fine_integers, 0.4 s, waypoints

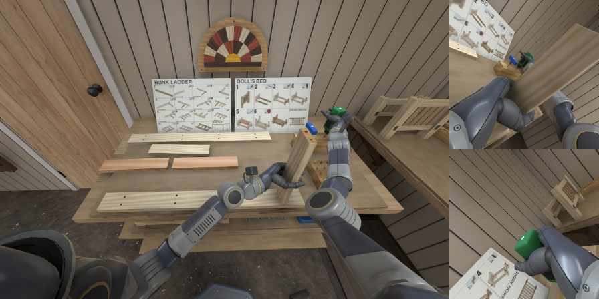R 859 -339 1024, 91 41 -3, 41 -90 15, 6, tips 14 23 127, 22 51 117, 5 38 108, -12 44 114, -27 54 105. L 471 -171 977, -8 -99 -12, -100 8 -3, 21, tips 23 -28 121, 20 -70 122, 4 -57 120, -12 -67 121, -27 -84 109. Base. Head 10 44. Camera 117 13 1418, 71 13 -69, 18 -98 0
85859,-33914,102353,-20424,-6038,-20465,616,1430,2343,12669,2172,5094,11666,499,3824,10815,-1232,4362,11351,-2748,5445,10530,47126,-17127,97694,12190,-13542,11177,2073,2330,-2792,12059,1998,-6998,12184,434,-5733,12025,-1225,-6699,12051,-2669,-8450,10858,0,0,0,1811,7630

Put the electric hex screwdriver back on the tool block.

85856,-33894,102381,-20491,-6062,-20403,4525,1527,832,12467,2289,8258,12554,499,7222,12274,-1517,7604,12058,-2493,7991,11005,47082,-17091,97789,12207,-13558,11155,605,2630,-7292,9659,1978,-4911,11714,452,-5490,11961,-1225,-7299,12151,-2552,-7824,10956,3,-1,0,1812,7630
